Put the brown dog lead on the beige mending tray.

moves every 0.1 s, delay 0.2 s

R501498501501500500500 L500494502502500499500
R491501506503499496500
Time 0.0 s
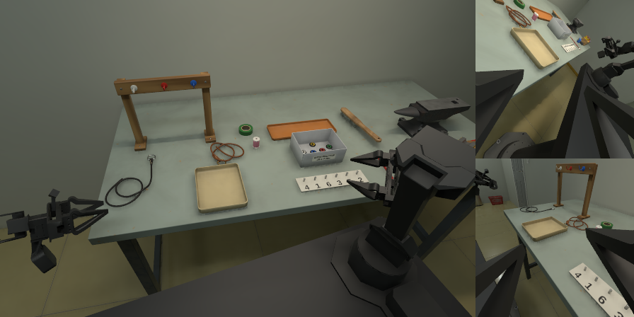C543 R571624377408514537531470590066 L423634346582534546557460428066

R477505515505498489500
R459509525506497486500 L500494502
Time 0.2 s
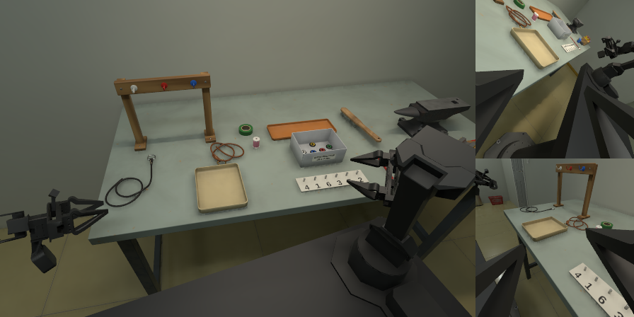C543 R571624377408514537531470590066 L423634346582534546557460428066

R446511531504496487500
R440513535501498490500
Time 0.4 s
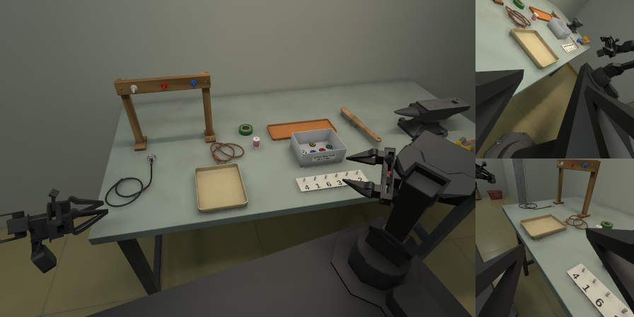C543 R568625380408519535528466590066 L423634346582534546557460428066

R437515537497501493500
R437516539494504493500
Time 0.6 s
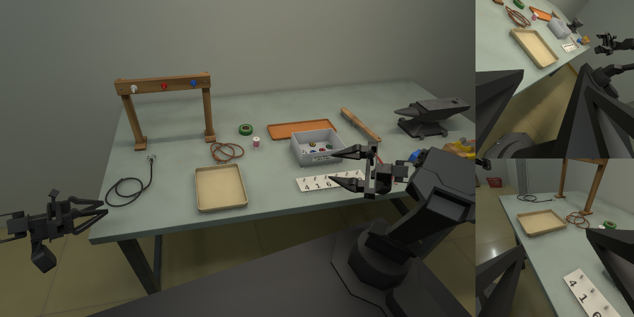C543 R559627385409525533522462590066 L423634346582534546557460428066

R437516542492508493500
R438516544491512493500
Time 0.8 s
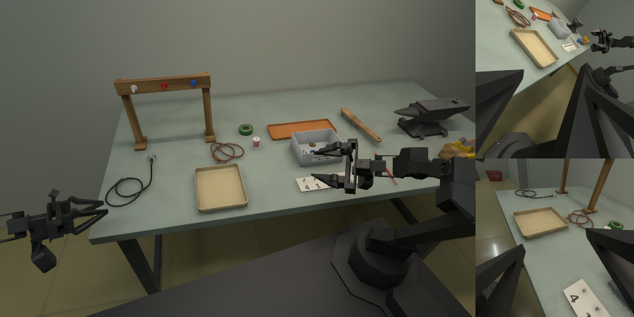C543 R549630390410530532520464591066 L423634346582534546557460428066

R438515545490515493500
R441514543490518492500
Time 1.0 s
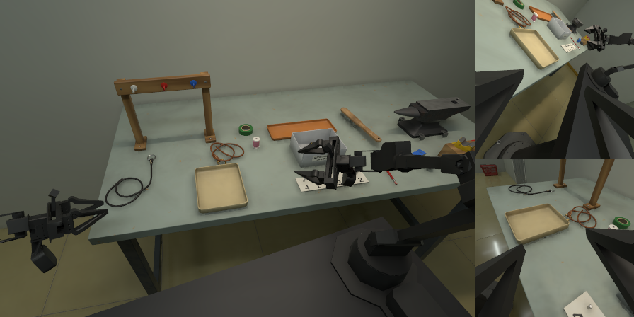C543 R539634396413536533522468592066 L423634346582534546557460428066

R443512540489520492500
R447511538490521493500
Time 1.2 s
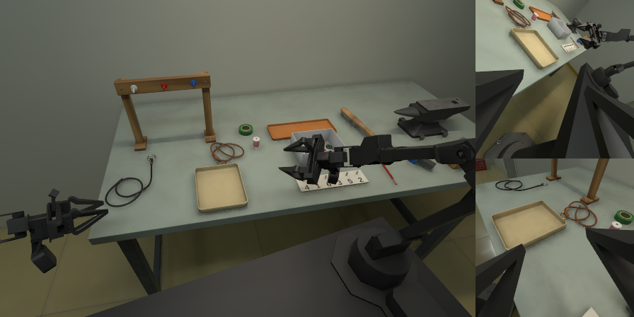C543 R529637402417542538528472592066 L423634346582534546557460428066

R449511536490521494500
R456510532491520495500
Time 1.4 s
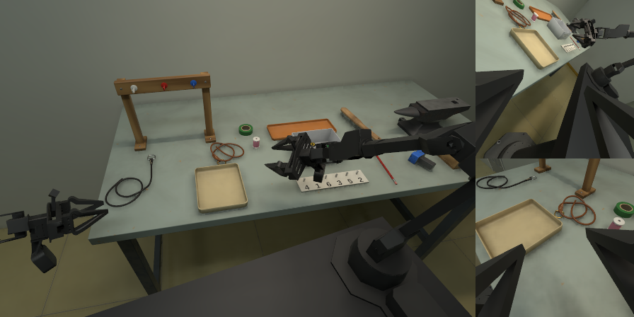C543 R520640408424549543536477590066 L423634346582534546557460428066

R464507527492518496500
R471504525494516497500
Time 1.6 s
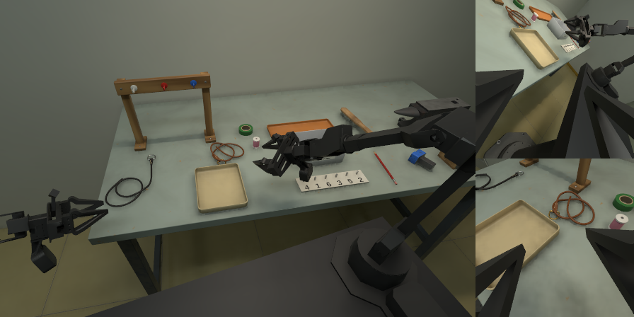C543 R512643413432555548545480587066 L423634346582534546557460428066

R473504524494515497500
R471506525493517497500
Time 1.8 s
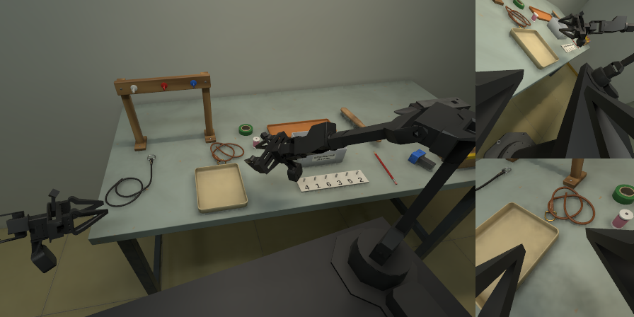C543 R507646416439560552553483583066 L423634346582534546557460428066

R467506526492519498500
R465510523490520498500
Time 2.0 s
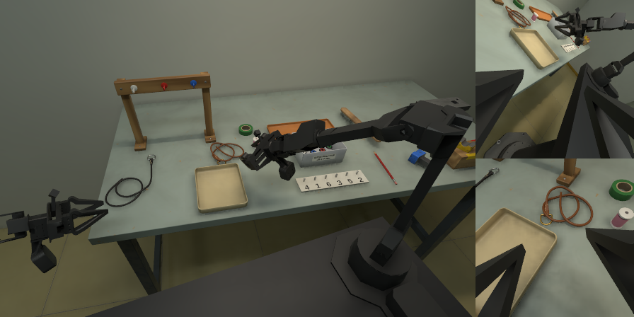C543 R503647420445563555560484578066 L423634346582534546557460428066

R464510523489522499500
R466510524489522499500
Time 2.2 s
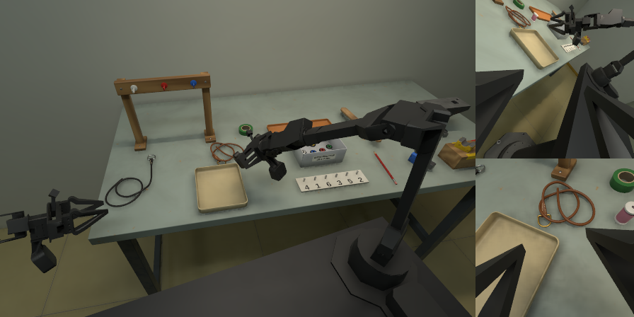C543 R498650424452567557567486573066 L423634346582534546557460428066

R468511524489522499500
R471512524489521500500
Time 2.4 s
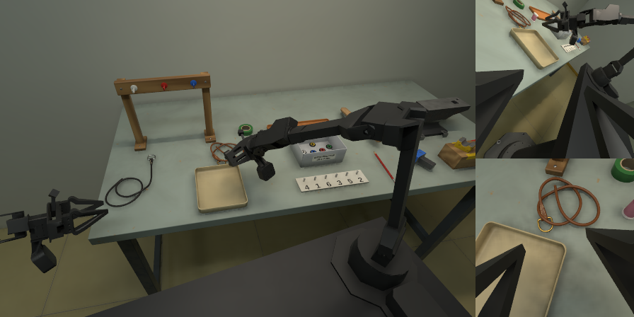C543 R493653427461572558576490564066 L423634346582534546557460428066

R474513524489521501500
R478515523489521501500
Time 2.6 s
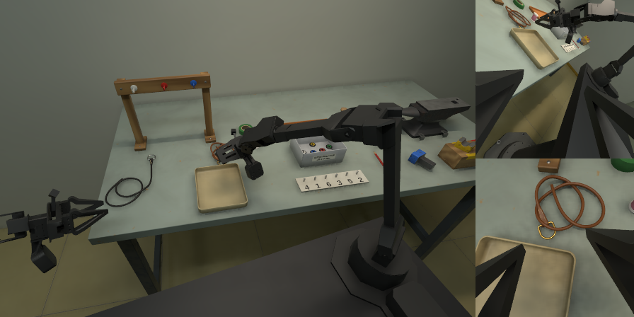C543 R489655430467575557581492558066 L423634346582534546557460428066

R482513520490519501500
R487506514494513501500
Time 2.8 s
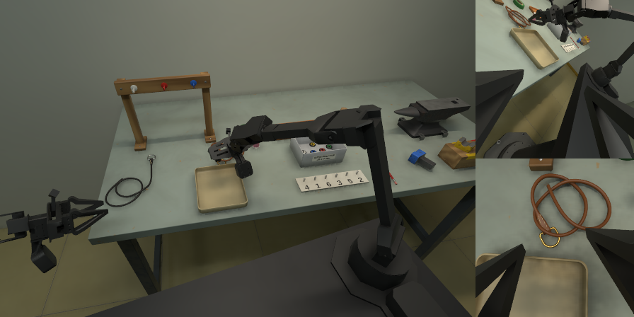C543 R484659434476580555589496546066 L423634346582534546557460428066

hold
hold
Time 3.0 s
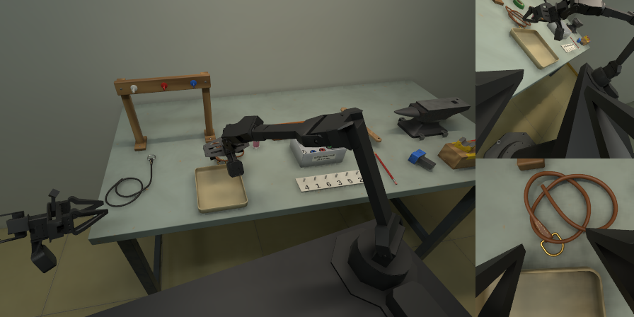C543 R482663437482584552593498536066 L423634346582534546557460428066

hold
R491495513501503503500
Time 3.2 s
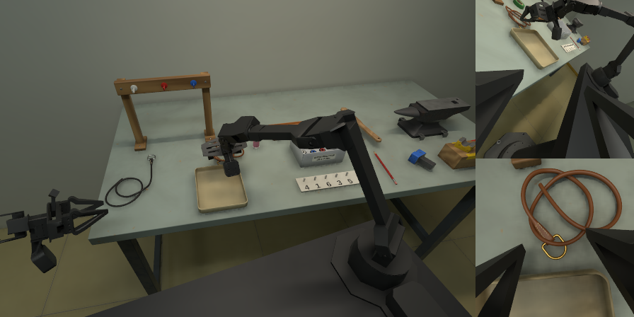C543 R482664438484585551594498533066 L423634346582534546557460428066

R487499523501505503500
R485504529501507504500
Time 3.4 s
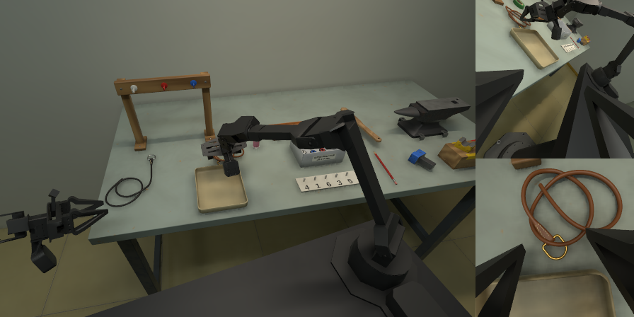C543 R481664438484585551594498533066 L423634346582534546557460428066

R487505530501507504500
R489506527501506503500
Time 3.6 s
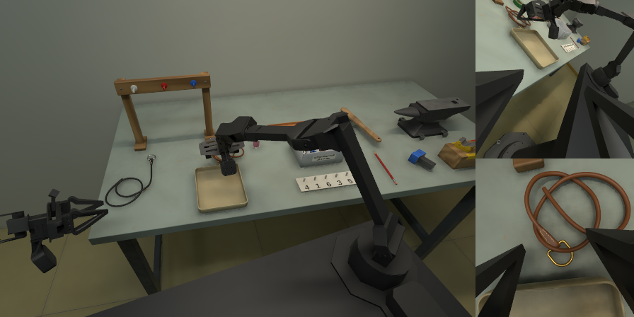C543 R479666441484585551595499530066 L423634346582534546557460428066

R490505523
R490505519501502502500
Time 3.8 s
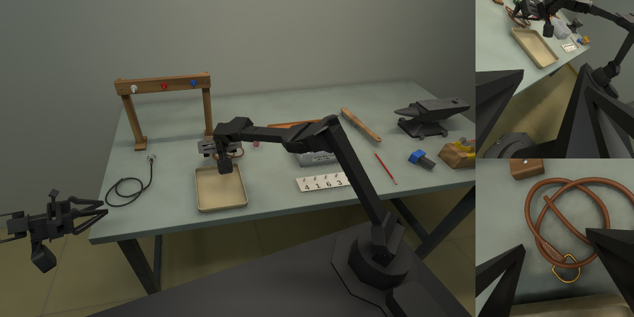C543 R477669445485585551596500527066 L423634346582534546557460428066

R491504517501501502460
R494500513501500502460
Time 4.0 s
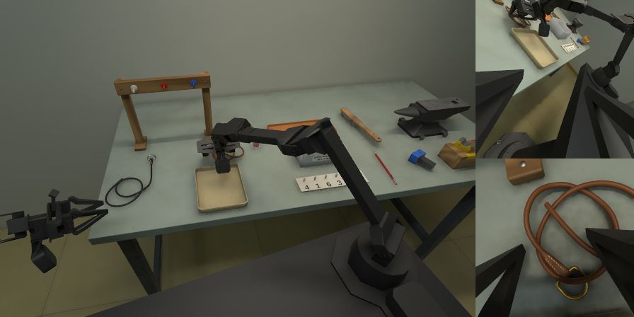C543 R476671448486585551597501525066 L423634346582534546557460428066

R496495509502500502460
R502495509502501501490
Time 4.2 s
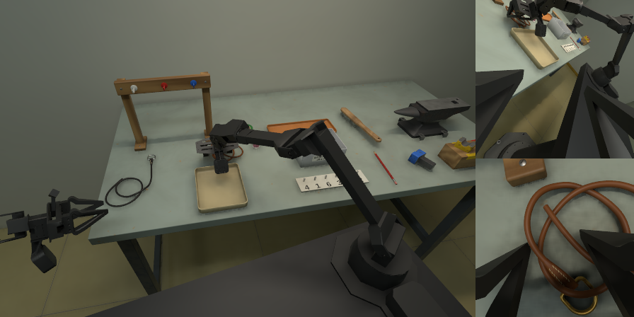C543 R474673450486585551597501525039 L423634346582534546557460428066

R504495509501502501493
R504495509501502501492
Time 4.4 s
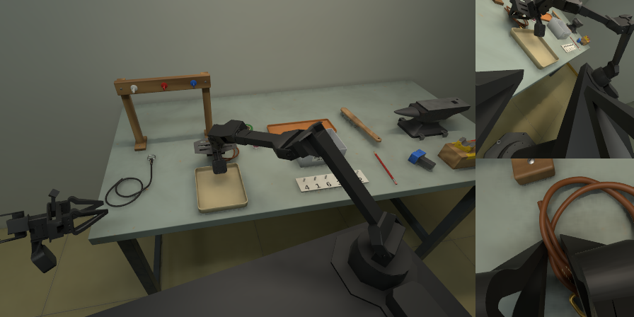C542 R476671450485585551597502525015 L426632347582534546557460428066

hold
R505495509501502501495
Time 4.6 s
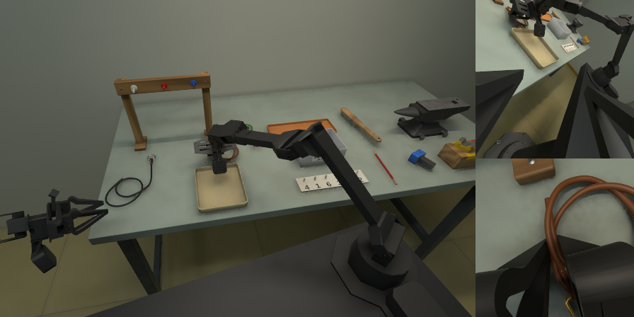C542 R476671450485584551597502525009 L426632346582534546557460428066

R505495509501502501495
hold
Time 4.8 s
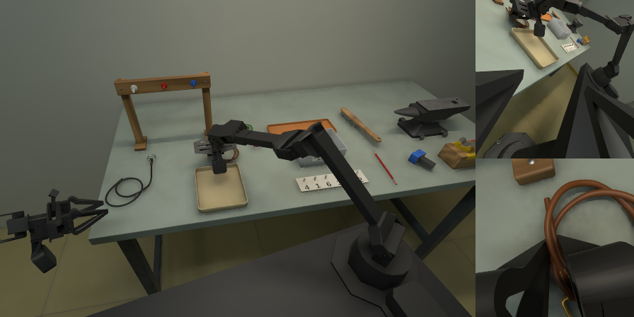C542 R476671450485585551597502525009 L426632347582534546557460428066

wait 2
R506478508502501501500
R506461506502500501500
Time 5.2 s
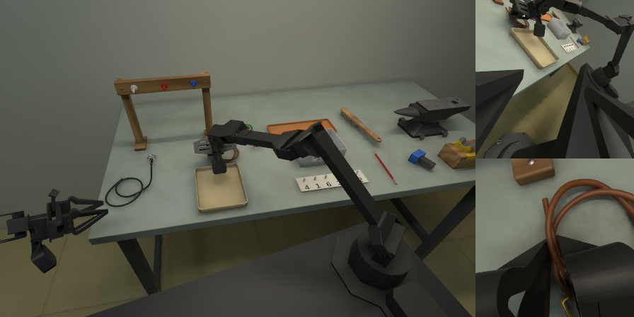C542 R476671450485585551597502525008 L426632347582534546557460428066

R507440504505499501500
R505419500508497503500
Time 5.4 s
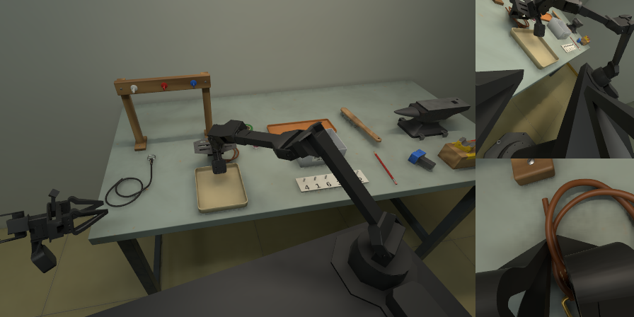C542 R476671450485585551597502525008 L426632347582534546557460428066

R501408493511494504500
R499408484513492504500
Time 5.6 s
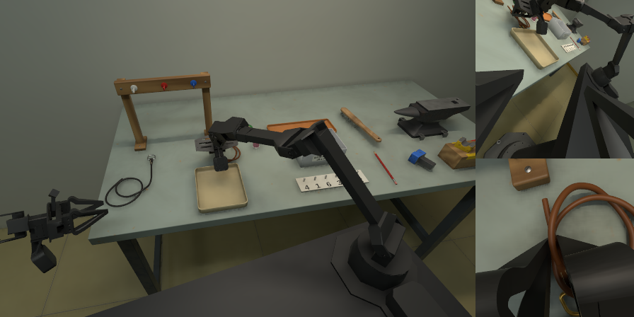C543 R475671450487585551597500525008 L423634346582534546557460428066

R500412475512492503500
R501419470510493503500
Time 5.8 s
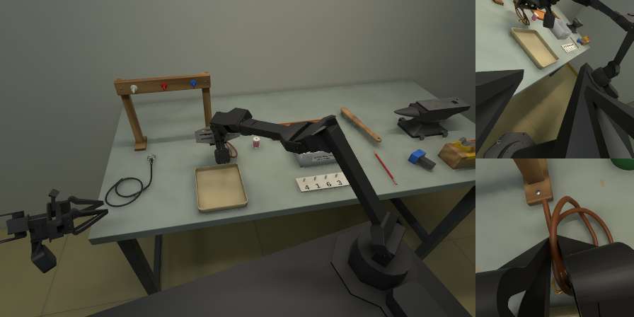C543 R476657449484582555596500528008 L423634346582534546557460428066

R501436476508496503500
R502455486
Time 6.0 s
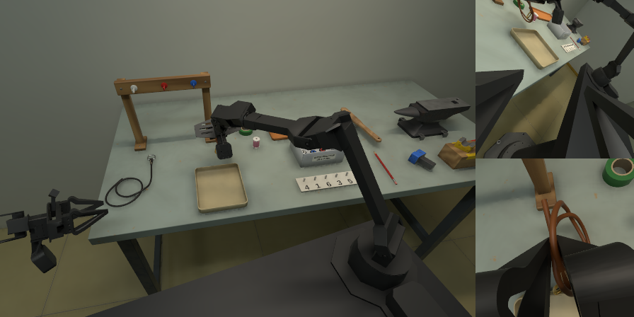C543 R476647445482579558595499531008 L423634346582534546557460428066

R502471495
hold
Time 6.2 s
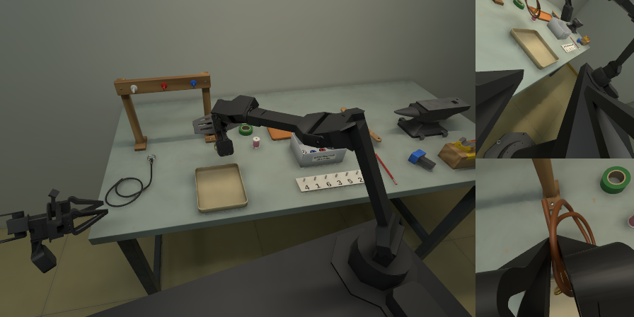C543 R476639441479577560594499534008 L423634346582534546557460428066

hold
hold
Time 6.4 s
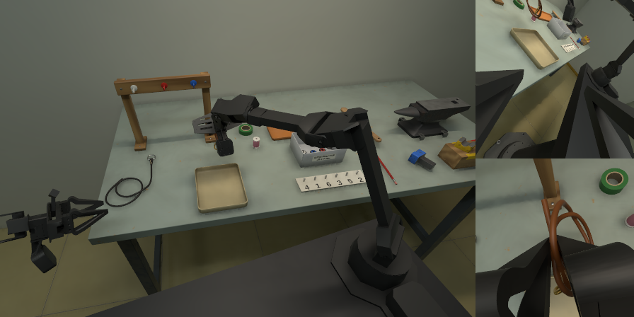C543 R476639440480577560594498534008 L423634346582534546557460428066

R504480483
R506482465503502502500
R505483448504502503500
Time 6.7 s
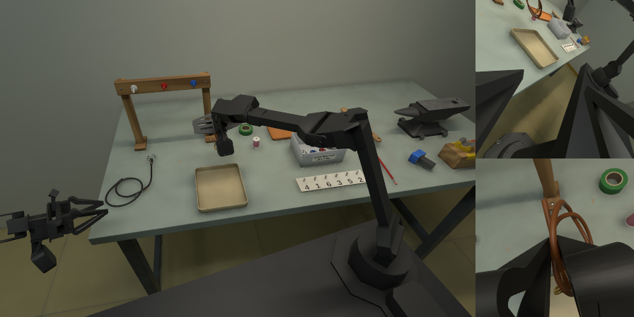C543 R476639440480577560594498534008 L423634346582534546557460428066

R503484437505501504500
R505488436506501504500
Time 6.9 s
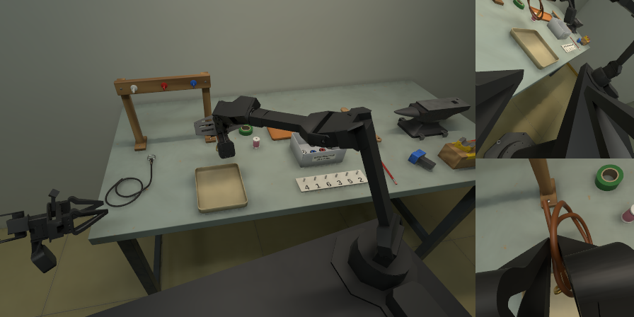C543 R478639438481578560595498532008 L423634346582534546557460428066

R509493440506501504500
R510504445504500503500
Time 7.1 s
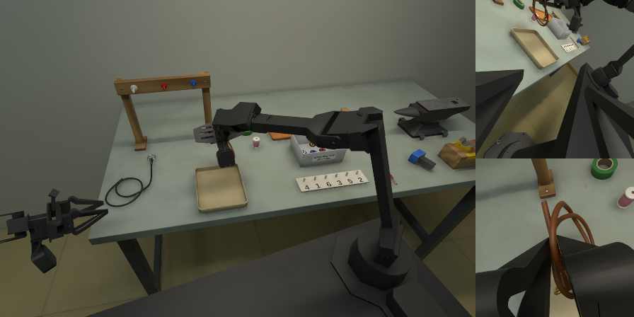C543 R479640430482577561596498529008 L423634346582534546557460428066

R509515450501499502500
R504528461499498501500
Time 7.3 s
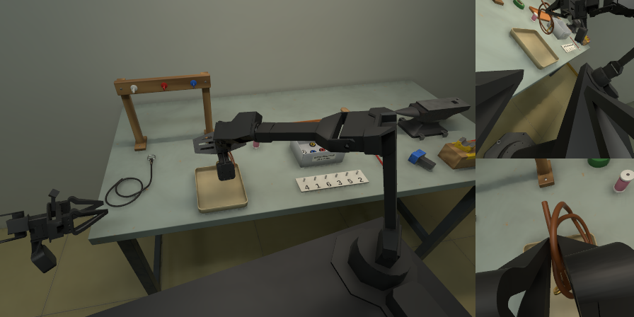C543 R480641416482576563596500527008 L423634346582534546557460428066

R498536473497498501500
R491535487497498500500
